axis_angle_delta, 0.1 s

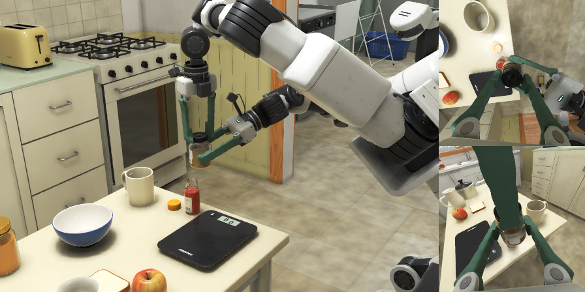R 653 316 162, 44 82 -37, 88 -47 0, 55. L 652 315 222, 0 0 -100, -31 -95 0, 49. Camera -195 1300 723, 57 -72 -38, -79 -61 -3

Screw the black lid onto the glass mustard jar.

right position: -0.1 0.0 0.0; rotation: -0.03 -0.04 1.00 1.5; gripper: 8.3
left position: 0.0 0.0 0.1; rotation: 0.15 -0.05 -0.99 1.5; gripper: 3.5
